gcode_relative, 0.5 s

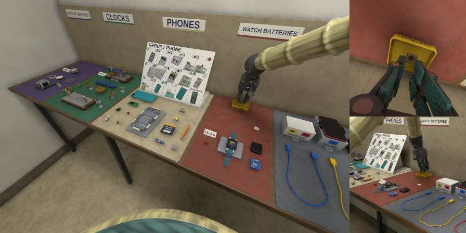R 890 -4 61, 37 -1 -93, 1 100 0, 19. Base. Camera 126 37 514, 67 33 -67, 44 -90 0

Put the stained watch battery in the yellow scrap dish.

G91 G1 X-1.5 Y-1.6 Z-12.8 A0.0 B0.1 C-0.5 S16.4
